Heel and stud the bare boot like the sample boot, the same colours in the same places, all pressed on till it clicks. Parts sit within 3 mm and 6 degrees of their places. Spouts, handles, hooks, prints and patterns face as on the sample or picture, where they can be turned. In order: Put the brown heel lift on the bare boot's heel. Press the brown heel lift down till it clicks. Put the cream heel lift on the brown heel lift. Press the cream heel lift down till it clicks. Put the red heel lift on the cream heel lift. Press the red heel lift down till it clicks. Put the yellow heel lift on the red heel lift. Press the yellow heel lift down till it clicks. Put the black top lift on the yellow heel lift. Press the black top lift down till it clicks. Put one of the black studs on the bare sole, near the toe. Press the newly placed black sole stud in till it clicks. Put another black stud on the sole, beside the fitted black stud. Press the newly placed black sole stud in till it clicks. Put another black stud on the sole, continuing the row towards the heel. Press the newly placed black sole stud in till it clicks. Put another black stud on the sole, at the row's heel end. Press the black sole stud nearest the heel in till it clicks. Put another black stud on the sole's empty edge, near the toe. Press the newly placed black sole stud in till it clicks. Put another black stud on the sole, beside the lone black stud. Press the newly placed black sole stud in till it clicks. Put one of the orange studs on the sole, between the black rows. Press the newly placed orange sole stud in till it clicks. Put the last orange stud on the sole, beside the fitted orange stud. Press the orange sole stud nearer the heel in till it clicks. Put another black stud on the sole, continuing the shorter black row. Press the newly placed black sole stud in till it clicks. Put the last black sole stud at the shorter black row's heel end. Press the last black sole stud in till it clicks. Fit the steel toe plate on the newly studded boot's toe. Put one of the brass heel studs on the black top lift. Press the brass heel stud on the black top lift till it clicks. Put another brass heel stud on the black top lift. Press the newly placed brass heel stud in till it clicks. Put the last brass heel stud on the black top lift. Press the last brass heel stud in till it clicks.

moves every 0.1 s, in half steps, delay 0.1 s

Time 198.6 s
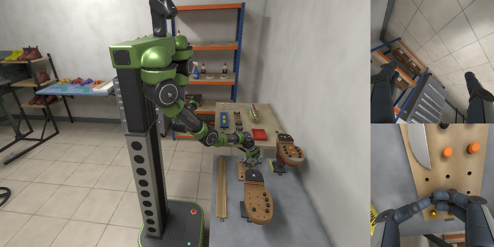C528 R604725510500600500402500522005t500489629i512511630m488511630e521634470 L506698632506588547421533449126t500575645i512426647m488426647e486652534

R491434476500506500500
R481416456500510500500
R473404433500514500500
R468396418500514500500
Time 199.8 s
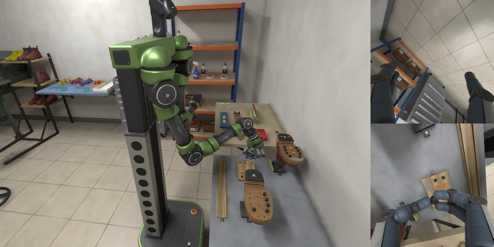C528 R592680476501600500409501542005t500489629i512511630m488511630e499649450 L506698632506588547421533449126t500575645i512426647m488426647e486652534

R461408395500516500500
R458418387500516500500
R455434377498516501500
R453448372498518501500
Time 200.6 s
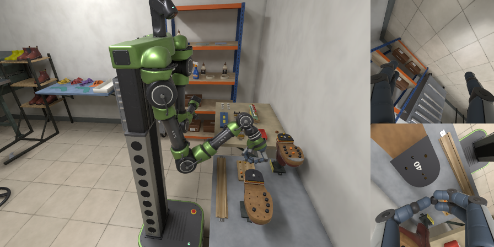C528 R578659438500600500419500558005t500489629i512511630m488511630e491652440 L506698632506588547421533449126t500575645i512426647m488426647e486652534

R447498366500516500500
R447498366500516500500
R447500366498516501500
R451500368498516501500
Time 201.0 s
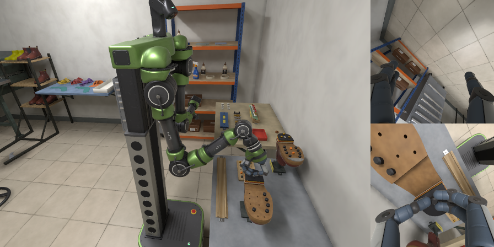C528 R569659415500600501424500565005t500489629i512511630m488511630e485653436 L506698632506588547421533449126t500575645i512426647m488426647e486652534

R453502378498514501500
R458504392498512501500
R464508411497510499500
R471512430497510499500
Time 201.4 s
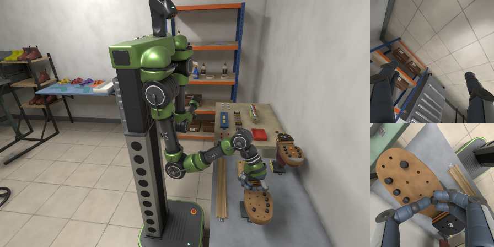C528 R562660395500600501430500571005t500489629i512511630m488511630e484653434 L506698632506588548421533449126t500575645i512426647m488426647e486652534

R481518456
R489520477
R495516494
R497510499
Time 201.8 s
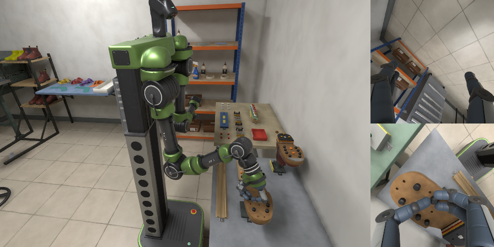C528 R559663388500600500432500574005t500489629i512511630m488511630e482653434 L506698632506588548421533449126t500575645i512426647m488426647e486652534

hold
hold
hold
hold
hold
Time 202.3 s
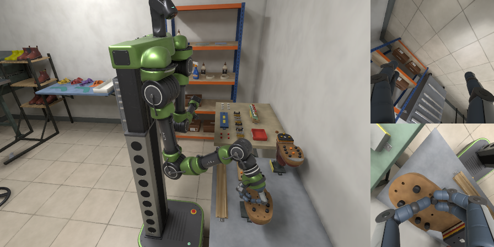C528 R559664388500600499432501574005t500489629i512511630m488511630e482653434 L506698632506588548421533449126t500575645i512426647m488426647e486652534

hold
hold
R496498502
hold
hold
R498500501
R498500501
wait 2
R501504493
R503508488
R503510488
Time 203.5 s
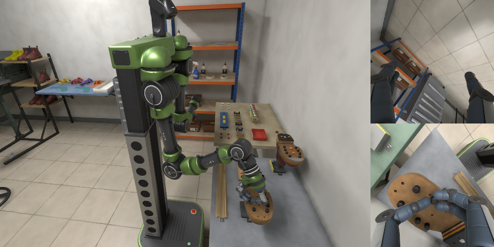C528 R560664387500600499432500574005t500489629i512511630m488511630e482653434 L506698632506588548421533449126t500575645i512426647m488426647e486652534

R503510492
R501508497
hold
R498506501
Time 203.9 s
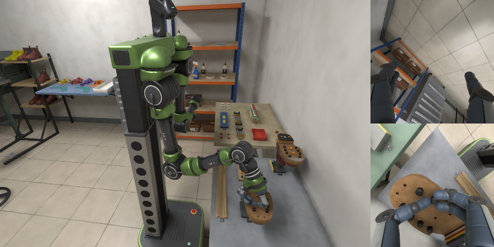C528 R560666386500600499432500574005t500489629i512511630m488511630e482653434 L506698632506588548421533449126t500575645i512426647m488426647e486652534

hold
R496504502
R496504500
hold
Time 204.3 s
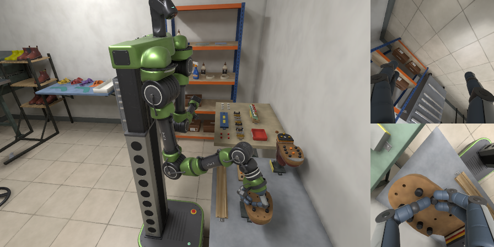C528 R560667386500600499432501574005t500489629i512510630m488511630e481653434 L506698632506588548421533449126t500575645i512426647m488426647e486652534

hold
Rm500499500
hold
hold
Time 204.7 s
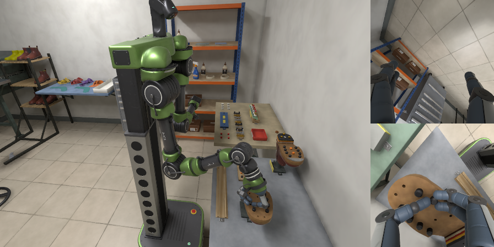C528 R560667386500600499432501574004t500489629i512510630m488511630e481653434 L506698632506588548421533449126t500575645i512426647m488426647e486652534

Rt500501500i500499500
R498502501t500499500i500499500m500500499
Rt500498500i500502500m500502500
Rt500497500i500503500m500503500
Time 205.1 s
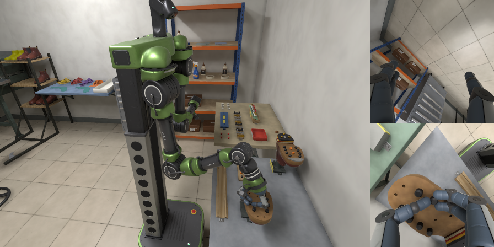C528 R560667386500600499432501574005t500488629i512510630m488511630e481653434 L506698632506588548421533449126t500575645i512426647m488426647e486652534

R497500499t500496500i500505500m500505500
R497498499t500495501
R497494499i500503500
R496490502503500501500t500494501i500504500m500503500
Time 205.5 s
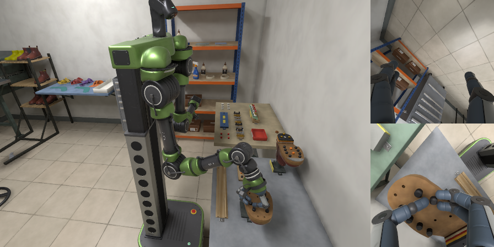C528 R560667386500600499432501574014t500484629i512515630m488516630e481653434 L506698632506588548421533449126t500575645i512426647m488426647e486652534

R493476508508500507500t500494500i500505500m500504500
R488466512515500513500t500496500
R481468520523500520500
R476478525526500523500
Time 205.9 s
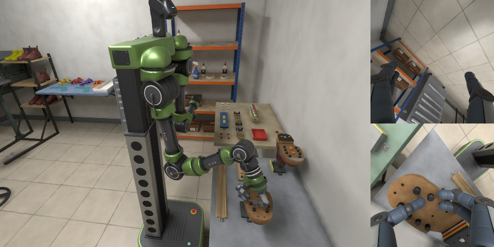C528 R559663388494600506433492574023t500479629i512519630m488519630e486652432 L506698632506588548421533449126t500575645i512426647m488426647e486652534

R481492520524500522500
R488500512517500516500
R495508504
R497512499
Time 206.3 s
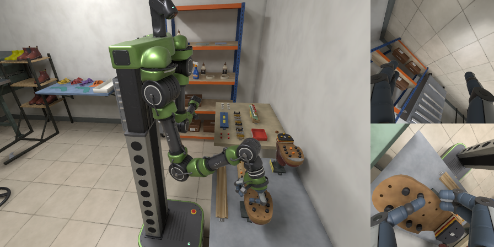C528 R556662391484597517434477572023t500479629i512520630m488519630e490651429 L506698632506588548421533449126t500575645i512426647m488426647e486652534

R501522497
R502530495
R502538495t500498502m500500501
R500542496t500495504
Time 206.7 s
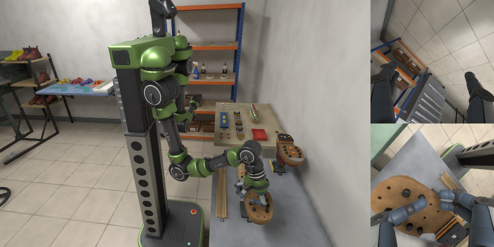C528 R557665390485597517434477572018t500485624i512520630m488519630e490651429 L506698632506588547421533449126t500575645i512426647m488426647e486652534

R499538498t500492506
R496532502504500503500t500489509
Rt500486512
R493528503t500483513
Rt500481514
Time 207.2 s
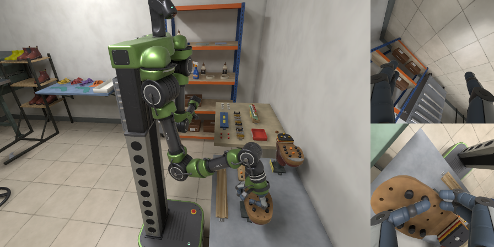C528 R558666390486598516434478572015t500488621i512520630m488520631e490651429 L506699632507588547421533449126t500575645i512426647m488426647e486652534

Rt500478515
R492518506t500477516
R490500507t500476515
R489488510497500499500t500476514
R490484507486500489500t500478511
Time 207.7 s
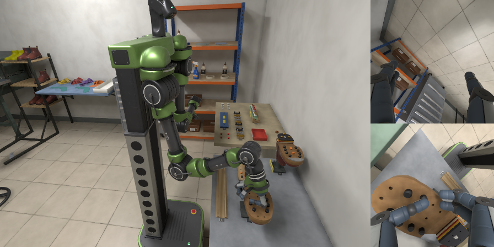C528 R557664390485598516434478572020t500483628i512520630m488520631e490651429 L506699632507588547421533449126t500575645i512426647m488426647e486652534

R494480507482500484500t500496503i500499500m500499500
R498472510485502487500t500505497i500498500m500497499
R501468530t500511494
R502470561496506497500m500498499
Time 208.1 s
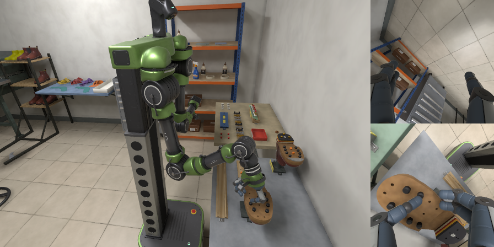C528 R557660392493599508433489574023t500478632i512519630m488518631e486652432 L506698632506588548421533449126t500575645i512426647m488426647e486653534

R505480595499506498500t500502499i500498500m500499500
R506488621499508498500t500502500m500499500
R508494633499510498500t500500501
R509498640499510498500
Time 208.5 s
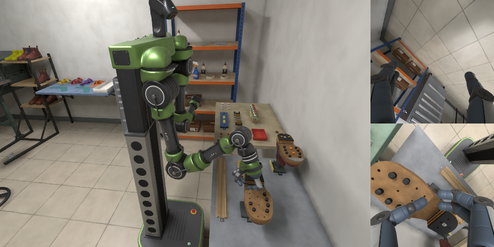C528 R558657407494600507436491576017t500483629i512517630m488517630e484653436 L506698632506588548421533449126t500575645i512426647m488426647e486652534

R510502639499510498500t500499500
R510504639499510498500
R516510636499510498500
R520520635499510498500
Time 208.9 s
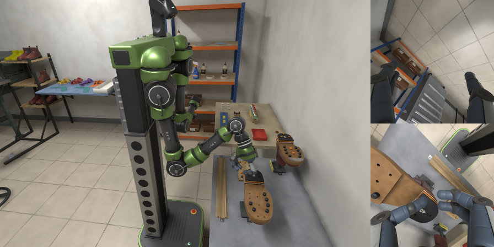C528 R560657430495600505441493580017t500483629i512517630m488516630e484653439 L506698632506588548421533449126t500575645i512426647m488426647e486652534

R528536629499510498500
R532552620499510498500
R539568610499510498500
R544582598499510498500
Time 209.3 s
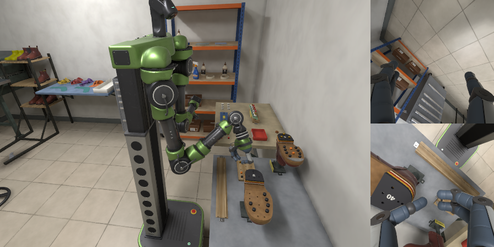C528 R565664451497600504445495584017t500482629i512517630m488516630e487652443 L506698632506588548421533449126t500575645i512426647m488426647e486652534

R546592589499510498500
R550598582499510498500
R550600578499510498500
R553602574498508496500
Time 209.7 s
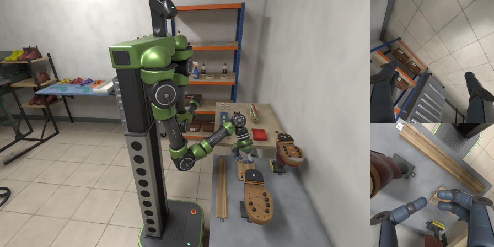C528 R572677465497600503450496586017t500482629i512517630m488516630e491651447 L506698632506588548421533449126t500575645i512426647m488426647e486652534

R553602574498508496500
R553602574498510496500
R550600574498510496500
R549600572498510496500
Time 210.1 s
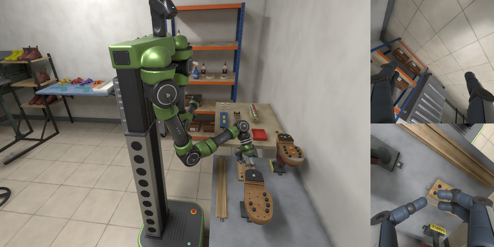C528 R582696479498600501455498589017t500482629i512517630m488516630e501648454 L506698632506588547421533449126t500575645i512426647m488426647e486652534

R545596567499508498500
R542588560499508498500
R531578547501508497500
R523566534501506497500
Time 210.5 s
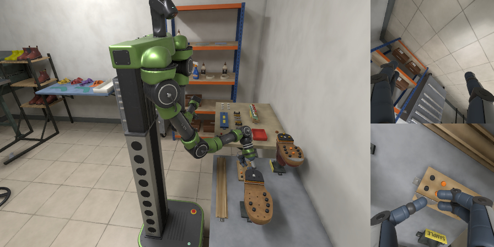C528 R591712490499600500459500591017t500482629i512517630m488516630e512641463 L506698632506588547421533449126t500575645i512426647m488426647e486652534

R512556521501504497500
R507542510
R501528502
hold
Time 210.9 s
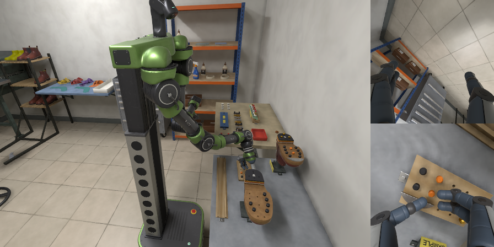C528 R593721494500600500462500592017t500482629i512517630m488516630e517637467 L506698632506588547421533449126t500575645i512426647m488426647e486652534

hold
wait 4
R499498498
hold
hold
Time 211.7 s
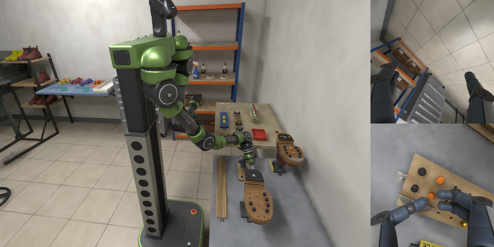C528 R593722494500600500462500592017t500482629i512517630m488516630e517637467 L506698632506588547421533449126t500575645i512426647m488426647e486652534

R499506494
R500512491
R500516491
R500516496t500504500i500496500m500496500
R497516499t500505500i500495500
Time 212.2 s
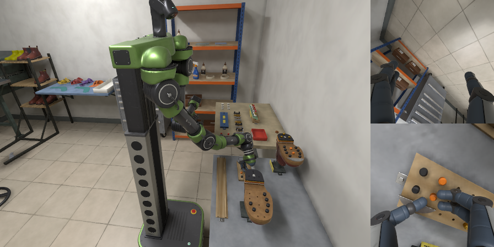C528 R593724493500600500462500592017t500482629i512517630m488516630e518637467 L506698632506588547421533449126t500575645i512426647m488426647e486652534

R497512499m500496500
R497508499t500505500i500495500m500496500
R497504499t500504500i500495500m500496500
Ri500495500m500496500
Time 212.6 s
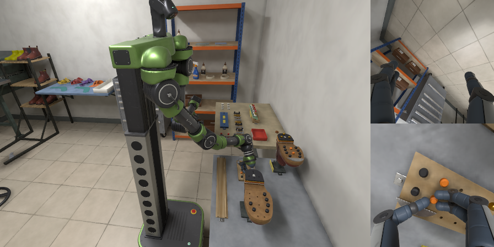C528 R594726493500600500462500592006t500488629i512511630m488512630e519636467 L506698632506588547421533449126t500575645i512426647m488426647e486652534

Rt500500501i500500499m500500499
Rt500501499i500499499m500499499
hold
Rt500502499i500498499
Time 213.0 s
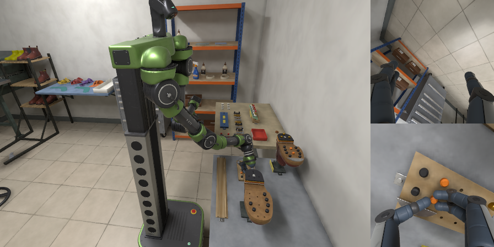C528 R594726493500600500462500592005t500489628i512510630m488511630e519636467 L506698632506588547421533449126t500575645i512426647m488426647e486652534

Rt500502500
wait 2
R497496499
R497490499
R497484499
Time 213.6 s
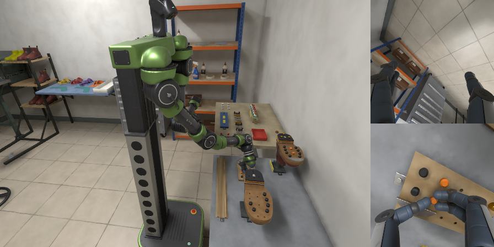C528 R594726493500600500462500592004t500489629i512510630m488511630e519636467 L506698632506588547421533449126t500575645i512426647m488426647e486652534

R498482501
R495486504
R493494508
R493502508
